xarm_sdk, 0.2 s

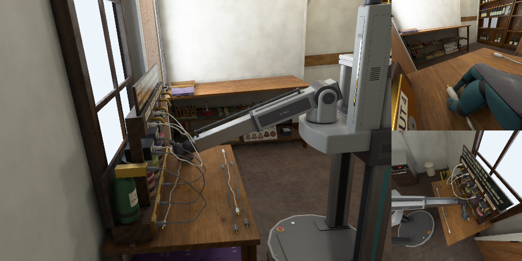R 790 -268 13, 42 -53 -73, -76 -65 3, 7, tips 18 28 122, 16 64 122, 6 36 87, -8 32 78, -18 32 71. Base. Camera 657 1386 798, 2 -94 -34, -100 1 -8
arm.set_servo_cartesian([790.4, -267.6, 13.4, 177.7, -42.7, -48.1])
arm.set_gripper_position(65)
arm.move_thumb(17.6, 27.7, 122.5)
arm.move_index(15.9, 63.6, 122.3)
arm.move_middle(6.4, 36.2, 86.6)
arm.move_ring(-8.4, 31.8, 78.2)
arm.move_little(-18.3, 32.2, 70.5)
base.move(0.0, 0.0, 0.0)

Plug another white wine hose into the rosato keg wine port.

arm.set_servo_cartesian([789.8, -268.7, 10.7, 177.3, -42.6, -47.9])
arm.set_gripper_position(54)
arm.move_thumb(14.6, 27.7, 121.5)
arm.move_index(16.0, 64.4, 122.3)
arm.move_middle(6.4, 36.3, 86.2)
arm.move_ring(-8.4, 31.8, 77.8)
arm.move_little(-18.0, 32.3, 71.1)
base.move(0.0, 0.1, 0.0)
